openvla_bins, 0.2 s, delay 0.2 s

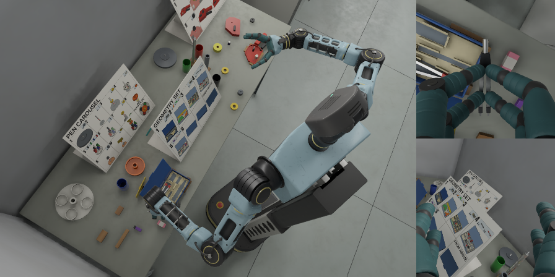R 185 -373 1402, -95 28 -11, -27 -96 -12, 112, tips 19 -66 131, 19 66 131, -19 66 131, -19 -66 131. L -207 317 1444, -3 43 90, -7 90 -43, 0, tips 19 7 130, 19 -8 129, -19 -8 129, -19 6 129. Base. Camera 1560, 9 -34 -93

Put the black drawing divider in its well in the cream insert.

128 128 128 128 128 128 255 128 128 128 128 128 128 128 128 128 128 128 128 138 116 134 128 115 96 0 128 128 128 128 128 128 128 128 128 128 128 128 128 128 128
